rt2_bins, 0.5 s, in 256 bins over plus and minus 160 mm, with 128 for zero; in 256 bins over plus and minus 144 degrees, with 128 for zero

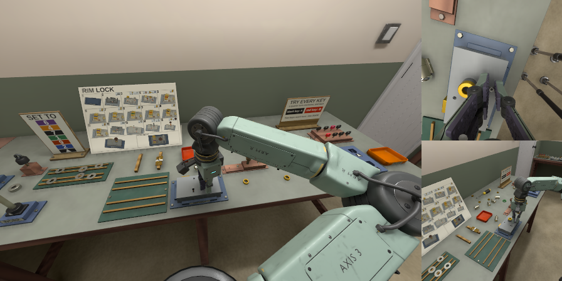R 544 -52 55, 0 0 -100, -97 -25 0, 9. Base. Camera 241 -14 490, 78 -13 -61, -16 -99 0

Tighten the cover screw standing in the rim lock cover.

0 123 129 128 128 128 72 244 128 128 128
